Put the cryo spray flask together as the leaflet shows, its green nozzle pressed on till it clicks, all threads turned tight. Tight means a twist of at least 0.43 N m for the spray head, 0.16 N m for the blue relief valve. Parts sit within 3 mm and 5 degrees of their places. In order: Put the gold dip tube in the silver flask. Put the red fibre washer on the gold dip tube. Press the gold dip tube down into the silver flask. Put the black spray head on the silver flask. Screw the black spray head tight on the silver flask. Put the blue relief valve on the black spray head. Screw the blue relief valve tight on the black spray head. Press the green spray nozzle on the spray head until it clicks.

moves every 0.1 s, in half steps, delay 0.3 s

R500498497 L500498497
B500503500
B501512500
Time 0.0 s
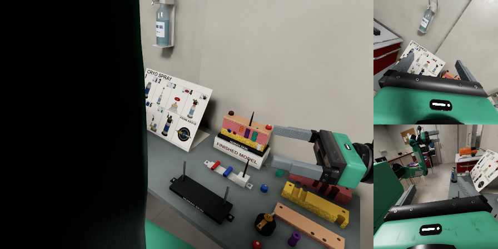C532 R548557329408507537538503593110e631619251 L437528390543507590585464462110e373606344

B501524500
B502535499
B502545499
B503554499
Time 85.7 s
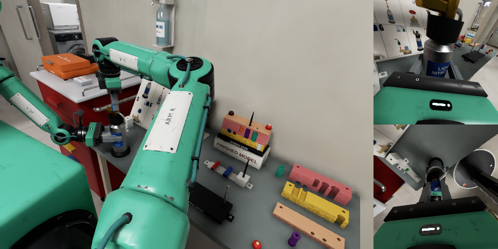C532 R438593421500600501534501406025e507538357 L442623423597508523523501403060e331545410

R500500497500524500500
hold
hold
R502500496500500500517
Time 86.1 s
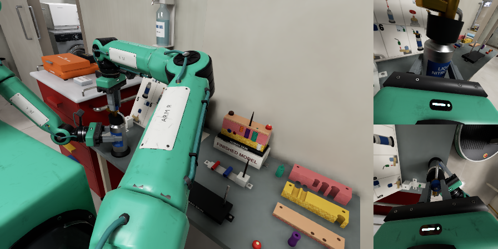C532 R438593421500600500468500405025e506535356 L442623423597508523523501403060e331545410

hold
R500498497
hold
R500496497500492500500
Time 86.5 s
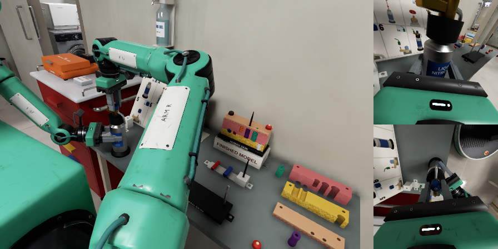C532 R438593421500600500466500406039e506535356 L442623423597508523523501403060e331545410

R500498497500454500500
R500498497500412500500
R500498497500390500500
R500498497502386499500
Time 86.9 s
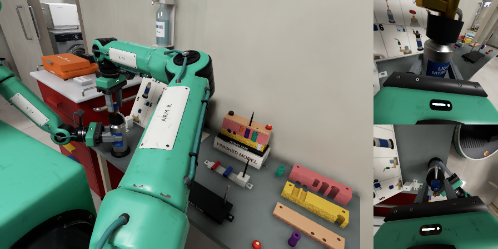C532 R438593421500600500468500405042e506535356 L442623423597508523523501403060e331545410

R500498497502388499500
R500500497500388500500
R500498497500386500500
R500498497500386500500
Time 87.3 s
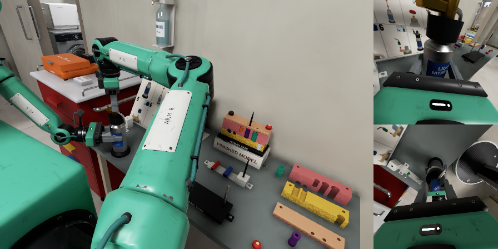C532 R438593421500600500548500413042e506539357 L442623423597508523523501403060e331545410

R502498496500386500500
R500500497500386500500
R500498497500388500500
R500498497500388500500
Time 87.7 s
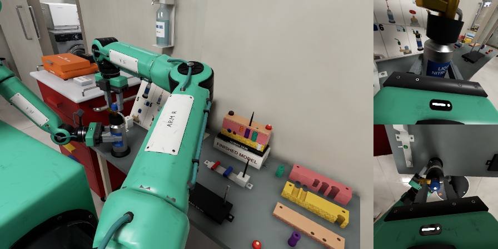C532 R438593421500600500595500468042e507542358 L442623423597508523523501403060e331545410

R500498497500386500500
R500498497500386500500
R500498497500386500500
R500498497500386500500
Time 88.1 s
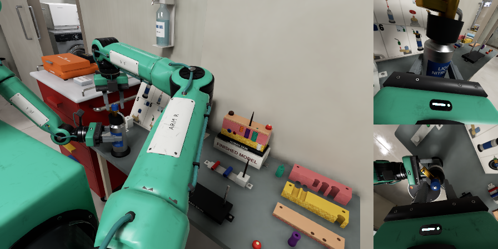C532 R438593421500600500582500557042e507545359 L442623423597508523523501403060e331545410

R500498497500386500500
R500498497500394500500
R500498497500434500500
R503498498500476500500
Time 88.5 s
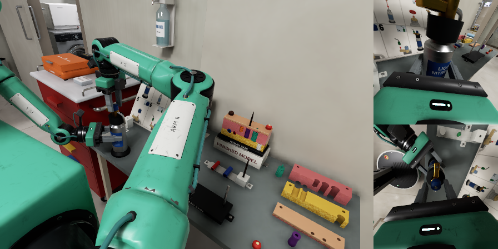C532 R438593421500600500522500597042e507547359 L442623423597508523523501403060e331545410

hold
R500498497500500500460
R500498497500500500460
R500498497500500500464
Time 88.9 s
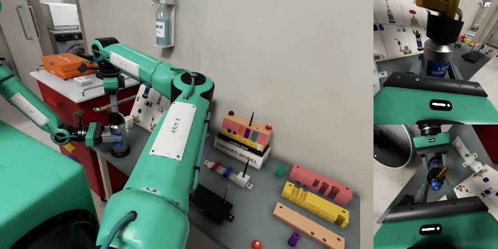C532 R438593421500600500472500596042e507548359 L442623423597508523523501403060e331545410

hold
R502500496500508500500
R502500496500548500500
R502500496500590500500
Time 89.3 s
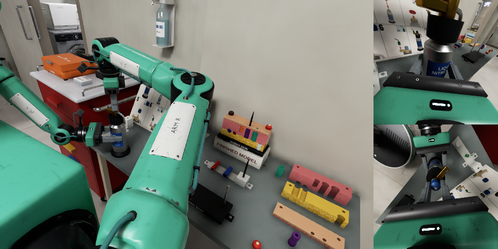C532 R438593421500600500472500596025e507548359 L442623423597508523523501403060e331545410

R502500496500610500500
R502500496500614500500
R502500496500614500500
R502500496500616500500
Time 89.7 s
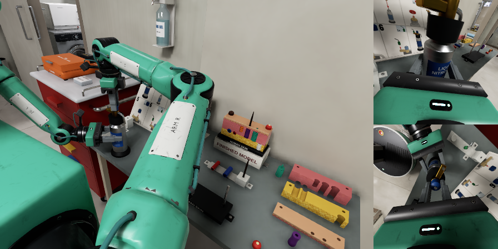C532 R438593421500600500515500599025e507547359 L442623423597508523523501403060e331545410

R502500496502616499500
R502500496502614499500
R503500498500614500500
R503500498500614500500
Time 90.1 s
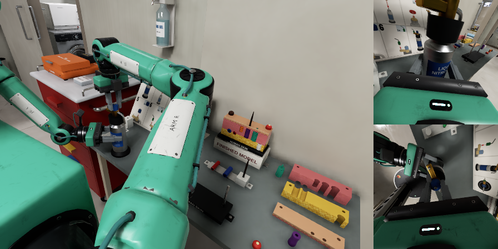C532 R438593421500600500577500564025e507545359 L442623423597508523523500403060e331545410

R503500498500614500500
R503500498500614500500
R503500498499614498500
R505500496499614498500
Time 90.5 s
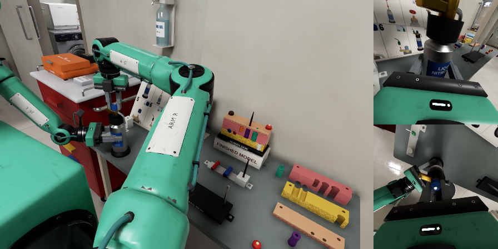C532 R438593421499600500597501475025e507542358 L442623423597508523523501403060e331545410

R505500496499614498500
R505500496499614498500
R505500496499614498500e494492499
R505500496499608498500
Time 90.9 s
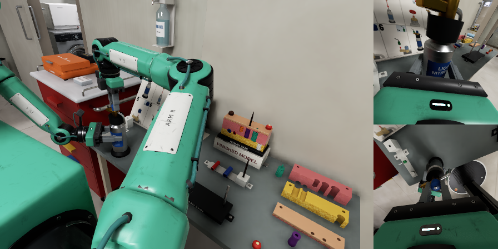C532 R438593421499600500555501417025e507540357 L442623423597508523523501403060e331545410

R505500496499568498500
R504500495499526498500
hold
hold
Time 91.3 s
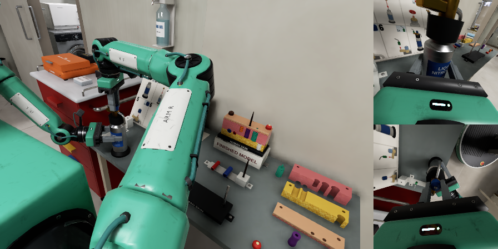C532 R438593421499600501470500404025e506536357 L442623423597508523523501403060e331545410

R504500495499498498517
hold
hold
hold
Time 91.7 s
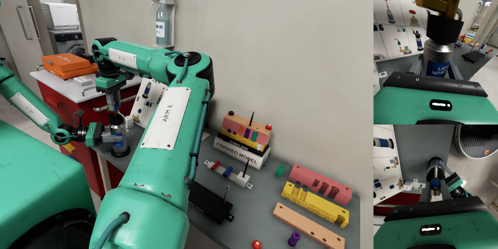C532 R438593421500600501466501406025e506536357 L442623423597508523523501403060e331545410

R500498497500492500500
R500498497500454500500
R500498497500412500500
R502498499500392500500
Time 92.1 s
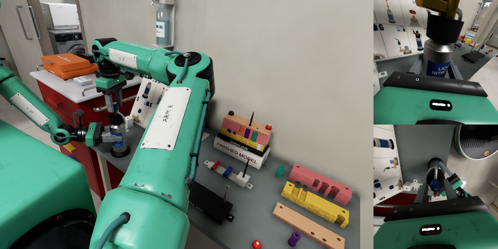C532 R438593421500600500466500406042e506536357 L442623423597508523523500403060e331545410

R502498499500388500500
R500498497500386500500
R499498496500386500500
R500498497500386500500
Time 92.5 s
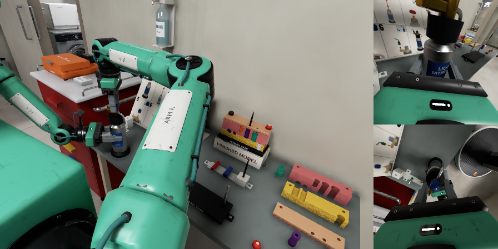C532 R438593421500600500519500402042e507539357 L442623423597508523523500403060e331545410

R500498497500388500500
R500498497500388500500
R500500497501386502500
R500498497501386502500
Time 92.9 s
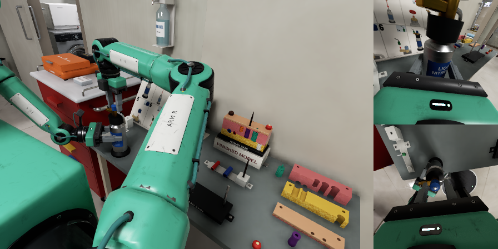C532 R438593421500600500591500458042e507543358 L442623423597508523523500403060e331545410

R503498498502386499500
R500498497502388499500
R500498497500386500500
R500498497500388500500
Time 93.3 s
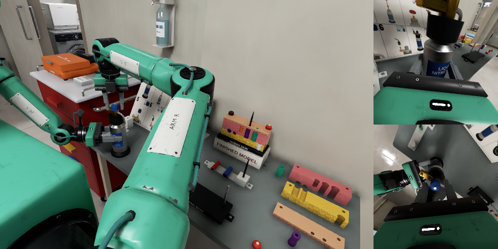C532 R438593421500600500596500530042e507545359 L442623423597508523523500403060e331545410

R500500497500388500500
R500498497500386500500
R500498497500386500500
R500498497500386500500
